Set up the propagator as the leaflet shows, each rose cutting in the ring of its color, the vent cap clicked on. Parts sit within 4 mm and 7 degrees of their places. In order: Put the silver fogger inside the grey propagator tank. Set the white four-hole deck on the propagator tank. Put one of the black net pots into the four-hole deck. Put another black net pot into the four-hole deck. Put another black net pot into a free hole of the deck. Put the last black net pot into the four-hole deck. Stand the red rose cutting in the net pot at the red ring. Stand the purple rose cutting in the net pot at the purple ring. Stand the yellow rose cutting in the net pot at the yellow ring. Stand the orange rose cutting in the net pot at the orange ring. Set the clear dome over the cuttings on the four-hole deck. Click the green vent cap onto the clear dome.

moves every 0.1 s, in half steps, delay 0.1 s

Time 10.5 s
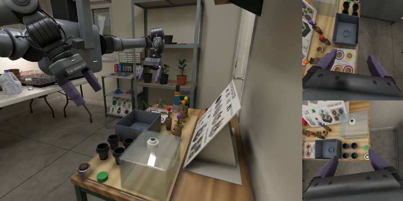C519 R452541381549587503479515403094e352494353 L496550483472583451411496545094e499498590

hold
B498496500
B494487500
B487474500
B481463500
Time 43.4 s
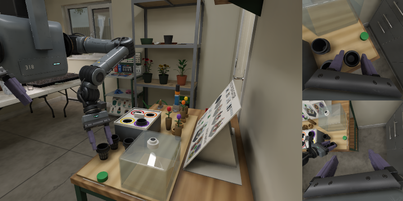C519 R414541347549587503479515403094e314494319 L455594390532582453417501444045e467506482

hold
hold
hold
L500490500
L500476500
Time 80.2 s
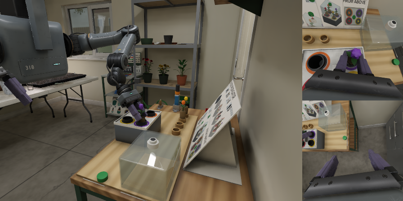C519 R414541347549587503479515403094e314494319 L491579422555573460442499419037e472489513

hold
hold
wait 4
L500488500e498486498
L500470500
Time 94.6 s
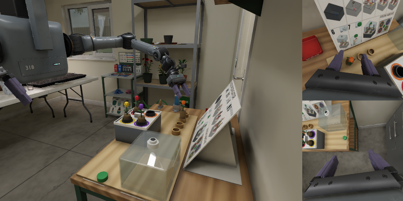C519 R414541347549587503479515403094e314494319 L546570472538573444417500444055e462496555

L500564500e509520489
Re500500500 L498572500
L500570500498502500500
L500554500
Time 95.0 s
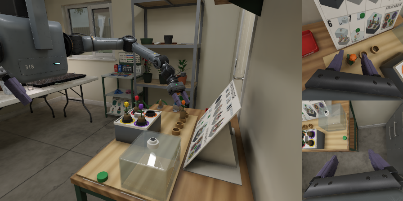C519 R414541347549587503479515403094e314494319 L546581472538573444417500444055e463501552

L500532500
L500516500
hold
hold
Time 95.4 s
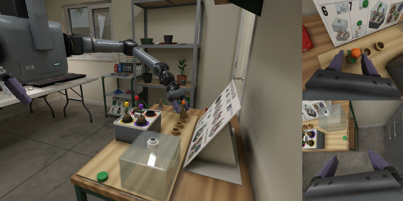C519 R414541347549587503479515403094e314494319 L546592472537573443417500445055e464506551

L500500500500500500466
hold
L500500500
hold
hold
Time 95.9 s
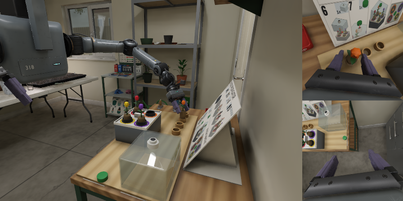C519 R414541347549587503479515403094e314494319 L546592472537573443417500445047e464506551

hold
hold
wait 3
L500488500
L500472500
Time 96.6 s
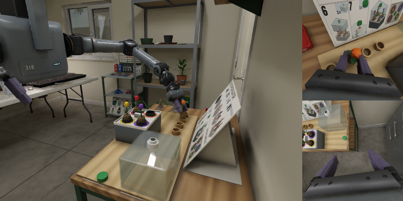C519 R414541347549587503479515403094e314494319 L546592472537573443417500445032e464506551

L496452496500502500500
L485436491500506500500
L462430479500514500500
L441432467500522500500
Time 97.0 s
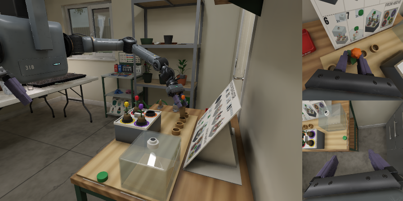C519 R414541347549587503479515403094e314494319 L545584471537573442416500446032e463501554

L430434460500524500500e487462517
L428436458500526502500
L428448460500524502500
L430460460500524500500
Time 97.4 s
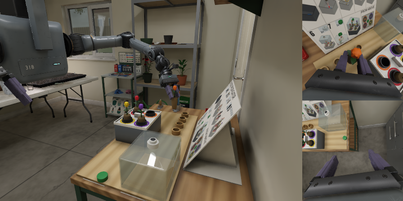C519 R414541347549587503479515403094e314494319 L530567463526573437408500462032e460494558

L432472462500526500500
L435482463500526502500
L435494463500528502500
L435500463498528500500
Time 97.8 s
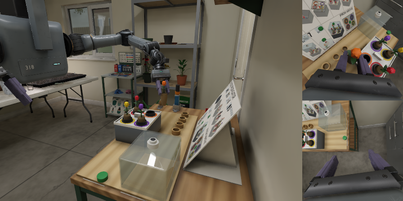C519 R414541347549587503479515403094e314494319 L515560455514573433402500480032e459491559

L437504463498524500500
L441506467500522500500
L462510479500514500500
L485514491500506500500e503496494
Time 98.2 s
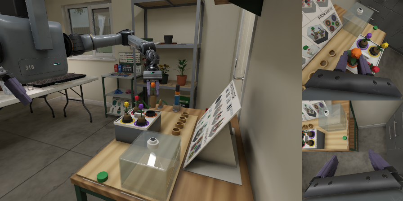C519 R414541347549587503479515403094e314494319 L501561447501573431400500499032e460491556

L496510498
hold
L500500500
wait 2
L500510500
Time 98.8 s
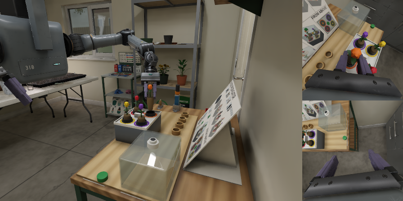C519 R414541347549587503479515403094e314494319 L499563446499573431400500502032e461490555

L500520500500500502500
L500536500
L500548500
L500552500
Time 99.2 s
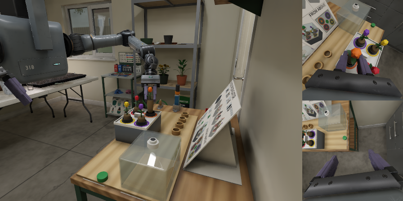C519 R414541347549587503479515403094e314494319 L499568446498573432400499502032e462492554

L500546500
L500534500
L500522502500500500520
L500510500
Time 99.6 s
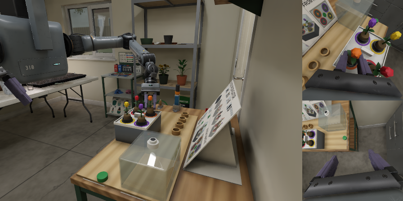C519 R414541347549587503479515403094e314494319 L499577445498573432400499502032e463496553

hold
hold
hold
hold
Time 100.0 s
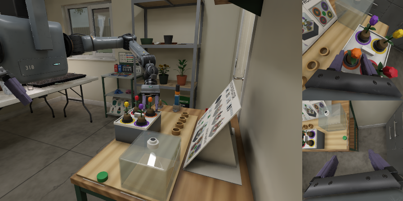C519 R414541347549587503479515403094e314494319 L499579445498573431400499502051e463497553

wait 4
L500488500
L500470500
L500442496
L501422490
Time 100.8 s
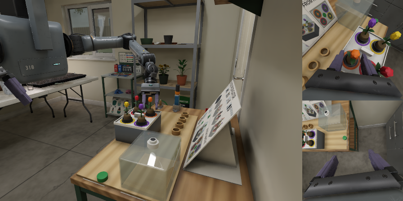C519 R414541347549587503479515403094e314494319 L499577445498573431400499502052e463496553

L502422480e498460496
L499436470500498500500
L501452460502490500500
L504466450504482500500
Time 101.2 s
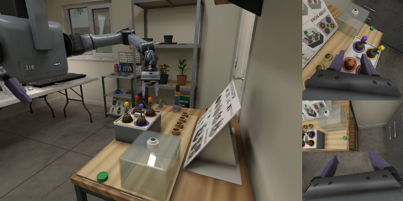C519 R415541347549587503479515403094e314494319 L499560441499573431400499501052e462489553

L506476427504474500500
L506486407504466502500
L505496395506466501500
L505502391506466499507
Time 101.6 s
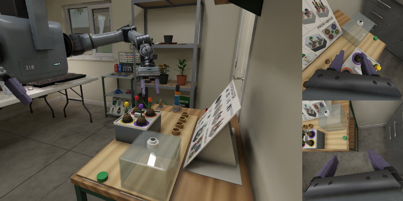C519 R414541347549587503479515403094e314494319 L500554426511575435402499482052e467485540

L505510393504466500500e518492378
L505514393504468502500e507492375
L505516393504468502500
L503520395504468502500
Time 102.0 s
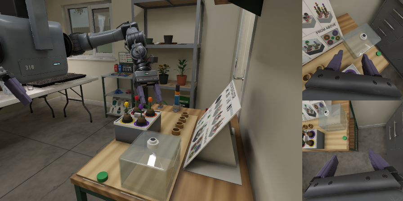C519 R414541347549587503479515403094e314494319 L501556402526578442409499458059e471483514

L503524397504468502500
L503524399504470502500
L503524415504474502500
L503522436504478500500
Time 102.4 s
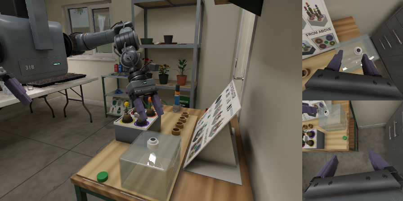C519 R414541347549587503479515403094e314494319 L502561379537580452422499438059e466487484

L503526464502486500500
L501526486
L502518500
hold
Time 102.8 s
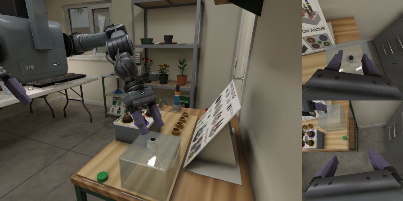C519 R414541347549587503479515403094e314494319 L502565369541581458429499430059e460492470

hold
hold
hold
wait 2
L502510500
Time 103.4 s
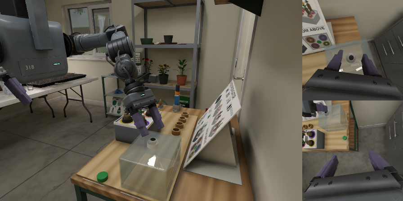C519 R414541347549587503479515403094e314494319 L502567370541581458429499430059e460492470

L502522500
L500538500
L502548500502500498500
L502542500
